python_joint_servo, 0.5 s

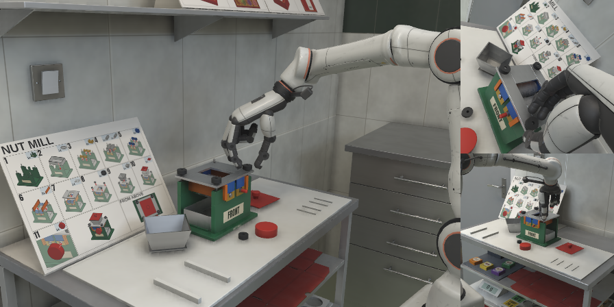R joints 9 7 96 19 68 -90, 630 44 177, 4 2 -100, 68 73 4, 31, tips 21 40 176, 33 92 178, 9 92 178, -14 57 94, -30 55 85. Torso joints 408. Base. Camera -190 907 530, 69 -67 -27, -69 -72 2
arm.servo_j([0.153, 0.121, 1.673, 0.333, 1.194, -1.570])
arm.gripper.move(0.031)
arm.move_thumb(0.021, 0.040, 0.176)
arm.move_index(0.033, 0.092, 0.178)
arm.move_middle(0.009, 0.092, 0.178)
arm.move_ring(-0.014, 0.057, 0.094)
arm.move_little(-0.030, 0.055, 0.085)
torso.move(0.408)
base.move(0.000, 0.000, 0.000)

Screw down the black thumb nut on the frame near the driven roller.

arm.servo_j([0.181, 0.381, 1.343, 0.144, 1.774, -2.240])
arm.move_thumb(0.021, 0.041, 0.176)
arm.move_middle(0.009, 0.093, 0.178)
arm.move_ring(-0.014, 0.057, 0.093)
